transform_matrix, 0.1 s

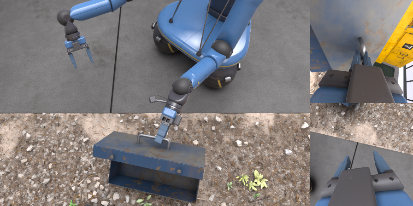R 704 -245 305, 20 53 -83, 93 -36 -1, 72. L 751 326 388, 87 30 -39, 37 11 92, 12. Camera 1003 543 1267, -35 -34 -87, -70 71 1
right matrix: 0.301 0.933 0.198 0.704 0.769 -0.360 0.528 -0.245 0.564 -0.007 -0.826 0.305; gripper: 0.072
left matrix: -0.317 0.373 0.872 0.751 0.948 0.108 0.299 0.326 0.017 0.921 -0.388 0.388; gripper: 0.012

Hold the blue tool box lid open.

right matrix: 0.299 0.933 0.201 0.703 0.768 -0.360 0.530 -0.245 0.567 -0.004 -0.824 0.307
left matrix: -0.306 0.372 0.876 0.749 0.951 0.075 0.300 0.325 0.046 0.925 -0.377 0.398; gripper: 0.000
